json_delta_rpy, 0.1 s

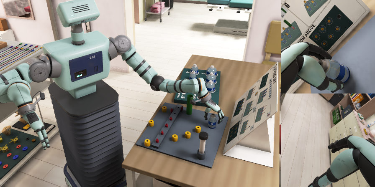R 428 -366 231, 0 0 -100, 100 0 0, 81, tips 13 -10 103, 18 89 104, 3 90 105. L 613 425 53, 0 0 -100, -88 -48 0, 52, tips 13 -7 105, 20 -72 105, 5 -72 105. Base. Camera 1306 -507 925, -69 48 -53, 59 81 -3

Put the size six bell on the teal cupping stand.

{"left": {"position": {"x": 0.1, "y": 0.1, "z": -0.5}, "grip": 0.66}}
